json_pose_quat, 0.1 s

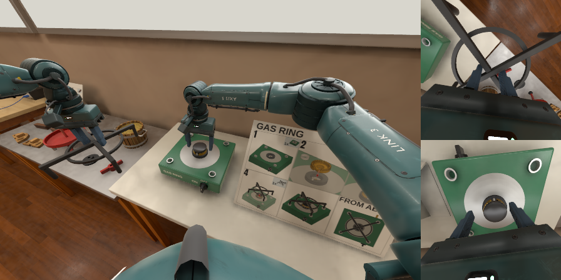R 527 -1 129, 0 0 -100, 31 95 0, 78. L 491 338 200, 0 -1 -100, -3 100 -1, 36. Base. Head -5 40. Camera 115 -7 499, 76 -7 -64, -9 -100 0
{"right": {"position": [0.527, -0.001, 0.129], "rotation": [0.002, 0.159, 0.987, 0.001], "gripper": 0.078}, "left": {"position": [0.491, 0.338, 0.200], "rotation": [0.000, -0.014, 1.000, -0.005], "gripper": 0.036}, "base": [0.000, 0.000, 0.000], "head": [-0.087, 0.697]}

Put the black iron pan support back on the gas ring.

{"right": {"position": [0.480, -0.006, 0.135]}, "left": {"position": [0.523, 0.297, 0.197], "rotation": [0.004, 0.019, 1.000, -0.005], "gripper": 0.001}, "head": [-0.086, 0.694]}
